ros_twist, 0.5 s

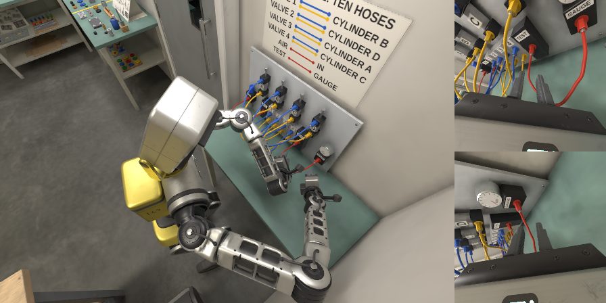R 553 -124 131, 53 66 -53, -5 -60 -80, 25. L 498 -3 143, 64 66 -41, 15 -62 -77, 24. Base. Camera 110 -379 986, 16 51 -84, 93 -37 -5

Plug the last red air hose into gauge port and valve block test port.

right_twist: {linear: {x: -0.033, y: -0.016, z: -0.002}, angular: {x: -0.20, y: 0.01, z: -0.27}}
right_gripper: {position: 0.025}
left_twist: {linear: {x: -0.065, y: -0.011, z: 0.001}, angular: {x: -0.15, y: 0.04, z: -0.02}}
left_gripper: {position: 0.024}
cmd_vel: {linear: {x: 0.000, y: 0.000}, angular: {z: 0.000}}
